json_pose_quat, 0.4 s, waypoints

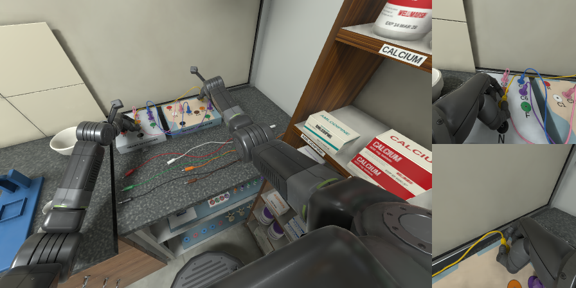R 790 -235 59, 47 39 -79, 68 -73 5, 2, tips 19 34 106, 19 57 108, 7 45 63, -10 43 56, -22 42 51. L 677 81 62, 30 -60 -74, -92 -39 -6, 2, tips 17 -34 106, 18 -57 108, 6 -45 63, -10 -43 56, -22 -42 51. Base. Camera 71 -29 531, 61 -25 -75, -37 -93 1
{"right": {"position": [0.790, -0.235, 0.059], "rotation": [0.096, -0.878, -0.355, -0.306], "gripper": 0.002, "thumb": [0.019, 0.034, 0.106], "index": [0.019, 0.057, 0.108], "middle": [0.007, 0.045, 0.063], "ring": [-0.010, 0.043, 0.056], "little": [-0.022, 0.042, 0.051]}, "left": {"position": [0.677, 0.081, 0.062], "rotation": [0.177, 0.772, -0.523, 0.316], "gripper": 0.002, "thumb": [0.017, -0.034, 0.106], "index": [0.018, -0.057, 0.108], "middle": [0.006, -0.045, 0.063], "ring": [-0.010, -0.043, 0.056], "little": [-0.022, -0.042, 0.051]}, "base": [0.000, 0.000, 0.000]}

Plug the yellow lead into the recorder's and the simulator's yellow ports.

{"right": {"position": [0.790, -0.235, 0.052], "rotation": [0.098, -0.878, -0.355, -0.305], "gripper": 0.000, "thumb": [0.020, 0.055, 0.092], "index": [0.022, 0.037, 0.095], "middle": [0.007, 0.044, 0.064]}, "left": {"position": [0.677, 0.080, 0.059], "rotation": [0.180, 0.773, -0.522, 0.312], "gripper": 0.000, "thumb": [0.020, -0.055, 0.093], "index": [0.023, -0.037, 0.094], "ring": [-0.011, -0.043, 0.056], "little": [-0.021, -0.041, 0.051]}}
